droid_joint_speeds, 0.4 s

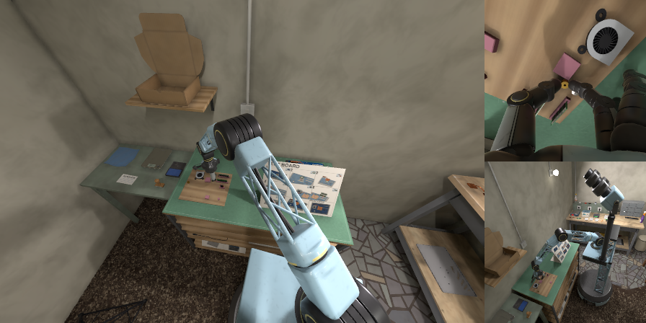R joints -47 61 1 76 -1 43 12, 604 591 851, -1 0 -100, 81 59 -1, 12, tips 0 -19 176, 30 109 169, 0 16 178, -30 108 169. Torso joints 591. Base. Head 15 48. Camera 17 224 1741, 65 17 -74, 26 -97 0

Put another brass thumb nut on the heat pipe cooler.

[0.00, -0.05, 0.00, 0.02, 0.00, 0.04, 0.00, 1.00, 0.000, 0.000, 0.000, 0.000, -0.005, 0.002, 0.000, 0.000, 0.000, 0.000, -0.002, 0.004, 0.000, 0.000, 0.000, 0.000, 0.00, 0.00]
